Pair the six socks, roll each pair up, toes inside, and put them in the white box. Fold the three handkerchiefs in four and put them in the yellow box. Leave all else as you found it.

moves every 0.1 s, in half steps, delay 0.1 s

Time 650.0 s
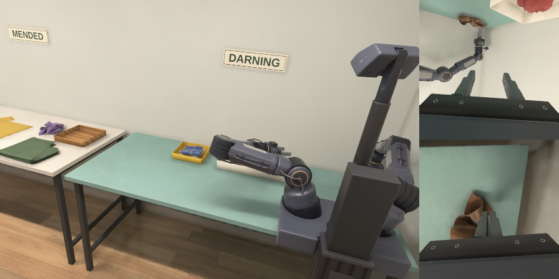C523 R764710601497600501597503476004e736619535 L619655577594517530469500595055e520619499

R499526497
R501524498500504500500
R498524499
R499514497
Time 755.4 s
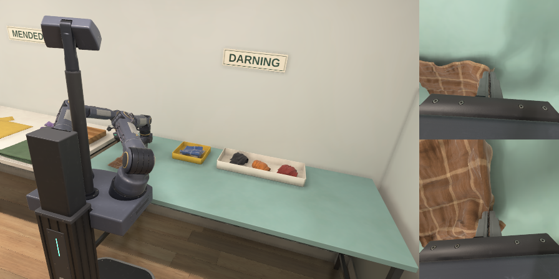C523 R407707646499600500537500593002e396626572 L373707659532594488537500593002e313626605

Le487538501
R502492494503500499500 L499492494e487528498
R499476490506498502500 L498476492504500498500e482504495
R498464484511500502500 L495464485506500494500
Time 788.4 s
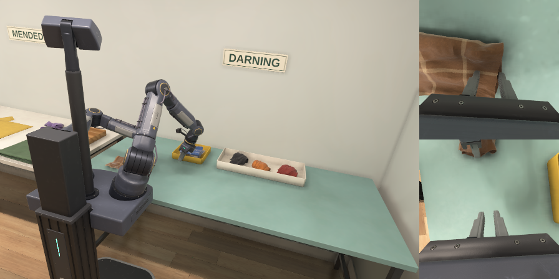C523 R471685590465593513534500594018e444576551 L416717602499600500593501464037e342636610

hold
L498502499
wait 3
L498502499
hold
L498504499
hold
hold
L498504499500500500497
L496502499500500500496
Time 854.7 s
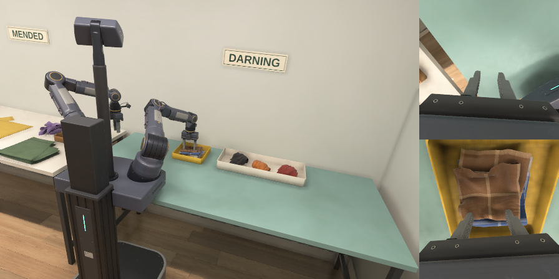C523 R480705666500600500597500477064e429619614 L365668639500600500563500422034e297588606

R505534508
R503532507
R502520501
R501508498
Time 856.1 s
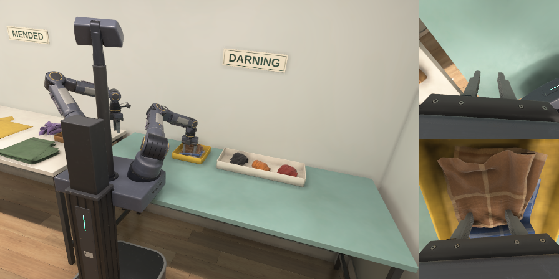C523 R480715668500600500597500477064e431625615 L365668639500600500563500422034e297588606

R501504498
hold
R502504497
R502504497
hold
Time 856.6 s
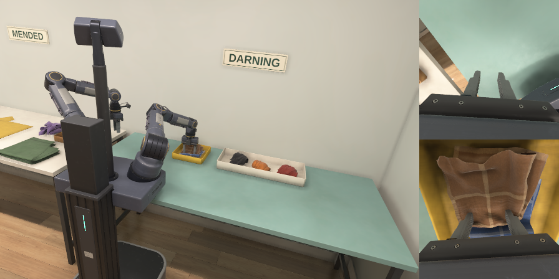C523 R480715668500600500597500477064e431625615 L365668639500600500563500422034e297588606

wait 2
R501480498
R502462497
R502448497501498498500
R501448496
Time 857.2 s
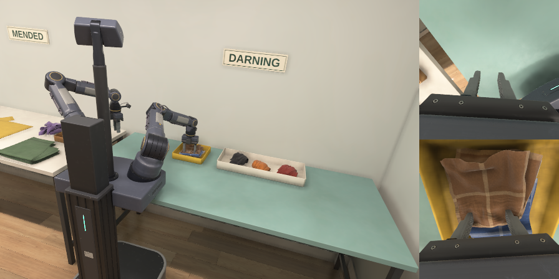C523 R480711668500600500597500477064e431623615 L365668639500600500563500422034e297588606

R501446496
R502444494
R500446493
R499448490
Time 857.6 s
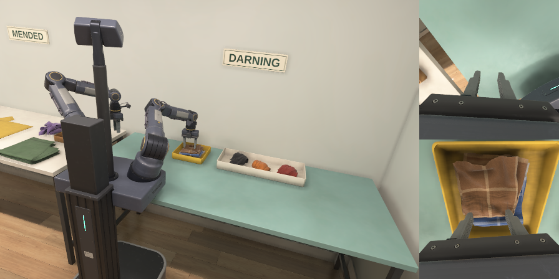C523 R480700668500600501598500478064e429617613 L365668639500600500563500422034e297588606

R500448488
R500450481
R499450476
R498454470
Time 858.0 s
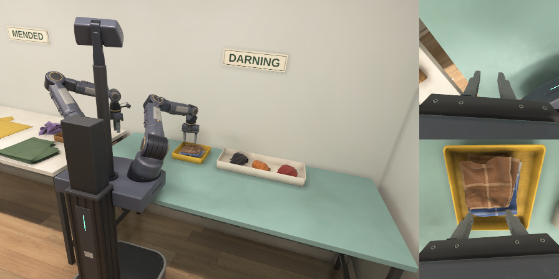C523 R480690665500600501598500478064e427610611 L365668639500600500563500422034e297588606

R497456467
R497462467
R500474478
hold
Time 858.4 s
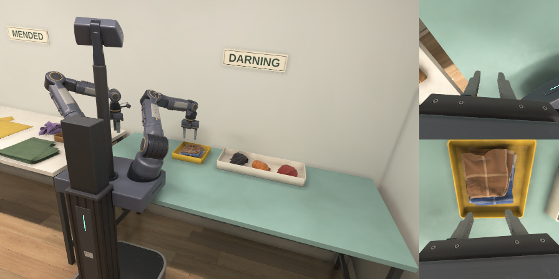C523 R480681659500600501598500478064e424603607 L365668639500600500563500422034e297588606

R502500497
hold
R501498491500500500540 L502498497500500500540
R499490466500494500540 L502498497500500500540
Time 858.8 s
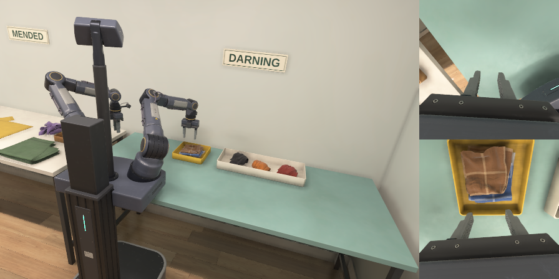C523 R480680658500600500598500478064e424602606 L365668639500600500563500422034e297588606

R498482437500486500540 L501498498500500500540
R499480421500482500540 L499498497500500500540
R499480421500484500534 L499498497500500500540
R499480421498484499500 L501498498502500501540
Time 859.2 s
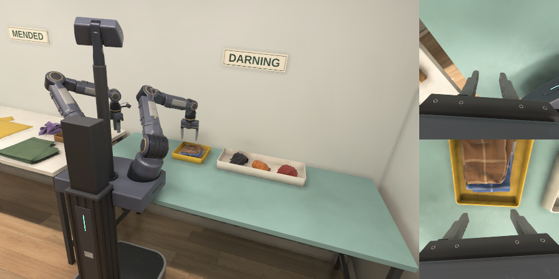C523 R479677648500600501599500486091e420596601 L365668639500600500563500422048e297588606

R499480418498482499500 L501498498502500501540
R499480418499482502500 L502498497500500500536
R499480418499482502500
R499480421500484500500
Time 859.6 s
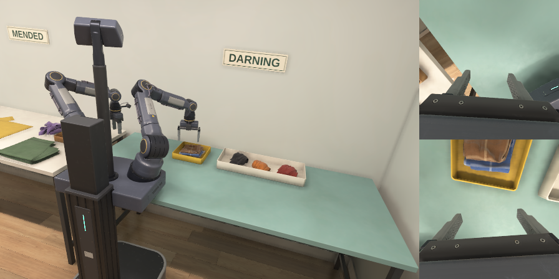C523 R479673632500600500600500499110e416587593 L365668639500600500563500422078e297588606

R499480421498484499500
R499478418498482499500
R499482425500484500500
R500488452499490502500
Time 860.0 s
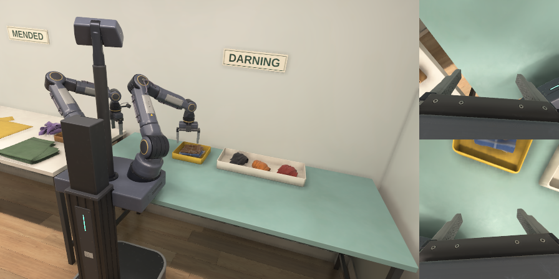C523 R479669615500600500599500511110e414579583 L365668639500600500563500422110e297588606

R501496479
hold
hold
hold
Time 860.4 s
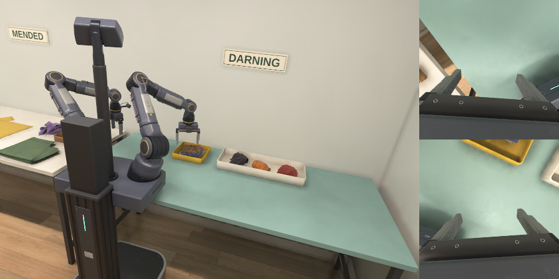C523 R479668609500600500599500516110e414576580 L365668639500600500563500422110e297588606

hold
hold
L501498496
hold
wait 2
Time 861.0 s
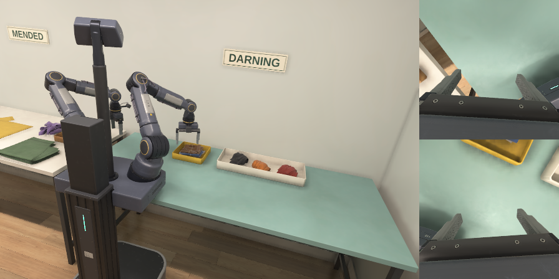C523 R479668609500600499599500515110e414576580 L365668639500600500563500422110e297588606

hold
hold
hold
hold
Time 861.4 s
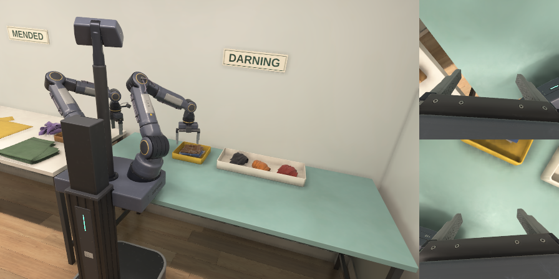C523 R479668609500600500599500515110e414576580 L365668639500600500563500422110e297588606

hold
hold
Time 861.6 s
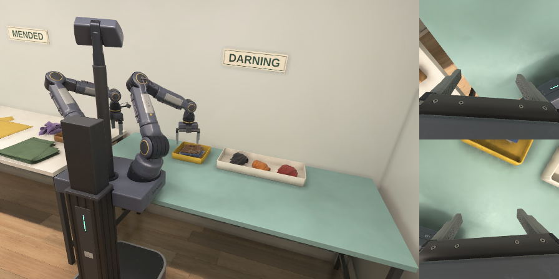C523 R479668609500600500599500515110e414576580 L365668639500600500563500422110e297588606

hold
hold
hold
hold
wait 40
done
